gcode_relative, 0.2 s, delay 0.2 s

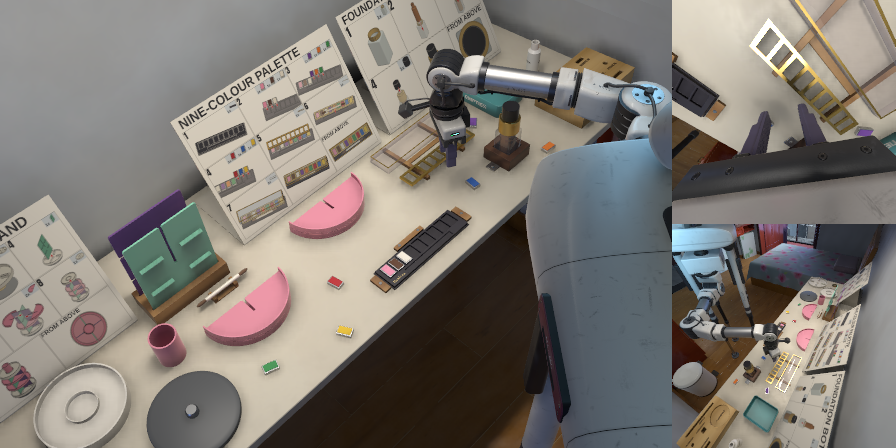R 735 268 842, 0 -3 -100, 97 23 -1, 39. Base. Camera -369 347 1909, 65 11 -75, 4 -99 -11

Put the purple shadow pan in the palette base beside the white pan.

G91 G1 X44.6 Y-19.6 Z-4.9 A0.5 B0.2 C-6.3 S38.8
